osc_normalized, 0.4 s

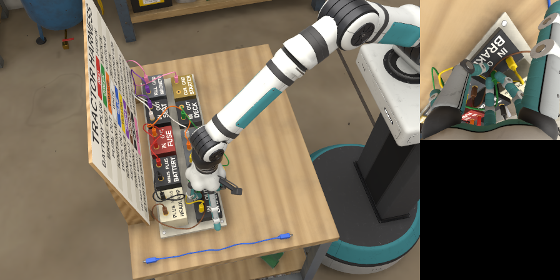R 700 193 64, 10 -1 -99, 98 -18 10, 19, tips 0 -18 147, 111 -36 131, 11 13 146, -11 13 146, -112 -37 129. Base. Camera 731 747 1171, -6 -55 -84, -98 18 -5

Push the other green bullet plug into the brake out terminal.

[-0.005, -0.001, 0.057, 0.000, 0.000, 0.000, 0.77, 0.000, 0.000, 0.000, 0.000, 0.000, 0.000, -0.004, 0.010, -0.005, 0.006, 0.001, 0.001, 0.000, 0.000, 0.000, 0.000, 0.000, 0.000]
